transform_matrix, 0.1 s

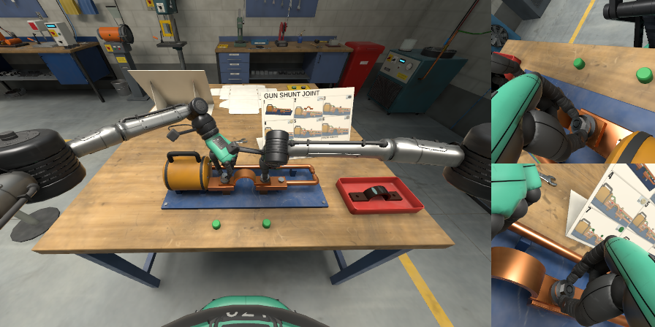R 480 -67 101, -1 0 -100, 99 -15 -1, 9, tips 15 30 124, 16 62 125, 7 45 63, -10 42 56, -22 42 51. L 479 74 101, -1 1 -100, 60 80 1, 7, tips 16 -32 124, 16 -64 125, 6 -45 63, -10 -43 56, -22 -42 50. Base. Head 0 42. Camera 104 0 521, 71 0 -70, 0 -100 0
right matrix: 0.148 0.989 -0.009 0.480 0.989 -0.148 -0.003 -0.067 -0.004 -0.008 -1.000 0.101; gripper: 0.009; thumb: 0.015 0.030 0.124; index: 0.016 0.062 0.125; middle: 0.007 0.045 0.063; ring: -0.010 0.042 0.056; little: -0.022 0.042 0.051
left matrix: -0.803 0.596 -0.006 0.479 0.596 0.803 0.013 0.074 0.013 0.007 -1.000 0.101; gripper: 0.007; thumb: 0.016 -0.032 0.124; index: 0.016 -0.064 0.125; middle: 0.006 -0.045 0.063; ring: -0.010 -0.043 0.056; little: -0.022 -0.042 0.050
base: 0.000 0.000 0.000
head: 0.001 0.734

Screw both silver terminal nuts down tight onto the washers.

right matrix: -0.335 0.942 -0.004 0.480 0.942 0.335 0.003 -0.067 0.005 -0.003 -1.000 0.101; gripper: 0.016; thumb: 0.015 0.025 0.124; index: 0.015 0.067 0.126; middle: 0.007 0.045 0.066; ring: -0.010 0.040 0.058; little: -0.022 0.041 0.052
left matrix: -0.991 0.136 -0.005 0.477 0.136 0.991 0.001 0.074 0.005 0.001 -1.000 0.101; gripper: 0.011; thumb: 0.016 -0.030 0.124; index: 0.016 -0.067 0.125; middle: 0.006 -0.044 0.063; little: -0.021 -0.042 0.050
